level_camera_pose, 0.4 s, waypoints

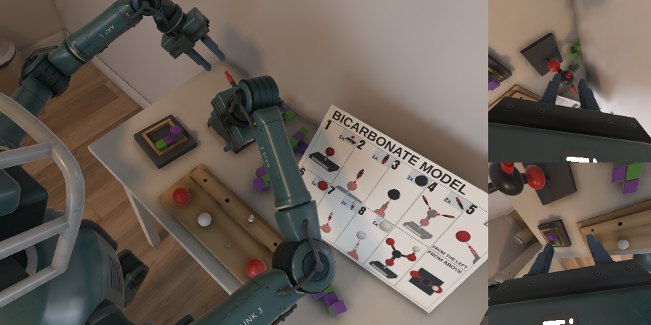R -7 662 493, -30 92 27, 50 39 -77, 64. L -33 623 686, 67 74 -6, 74 -66 13, 35. Base. Camera 839, 6 85 53, 100 -7 0
R498666373470592527550539423064 L492656422567574494574434513035 B500500500

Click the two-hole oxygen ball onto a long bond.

R488670365474597497579519442064
